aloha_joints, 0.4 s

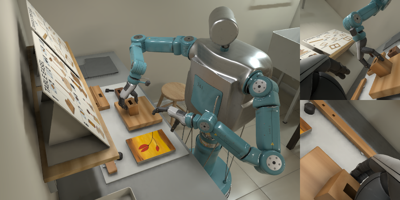R joints 85 58 -83 122 61 -83 73, 456 -234 98, -27 4 -96, 95 -12 -27, 46, tips 14 16 124, 21 77 125, 4 78 126. L joints 40 43 -46 133 51 -40 5, 419 17 159, 26 -51 -82, -38 73 -57, 96, tips 15 12 123, 21 -106 124, 4 -106 125. Torso joints 263. Camera 957 651 895, -46 -65 -60, -84 55 5
[0.696, 0.756, -0.803, 2.317, 0.897, -0.698, 0.092, 1.00, 0.015, 0.012, 0.123, 0.021, -0.106, 0.124, 0.004, -0.106, 0.125, 1.490, 1.006, -1.447, 2.130, 1.064, -1.453, 1.268, 0.48, 0.014, 0.016, 0.124, 0.021, 0.077, 0.125, 0.004, 0.078, 0.126, 0.263]

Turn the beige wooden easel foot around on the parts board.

[0.695, 0.757, -0.801, 2.322, 0.895, -0.700, 0.095, 1.00, 0.015, 0.012, 0.123, 0.021, -0.106, 0.124, 0.004, -0.106, 0.125, 1.495, 1.001, -1.464, 2.121, 1.067, -1.451, 1.276, 0.32, 0.018, 0.058, 0.110, 0.020, 0.050, 0.118, 0.004, 0.061, 0.121, 0.262]
